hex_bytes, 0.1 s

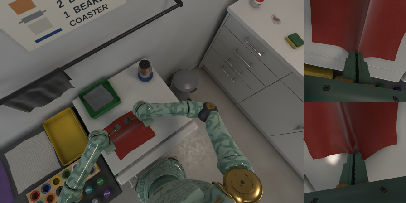R -38 886 182, -1 100 3, -57 -3 82, 2. L -218 887 53, -1 100 2, 57 2 -82, 3. Base. Camera 1795, 0 95 31, 100 0 0

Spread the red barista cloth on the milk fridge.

7FD8297547CA804802FFF8007D8754835801802F79800800800
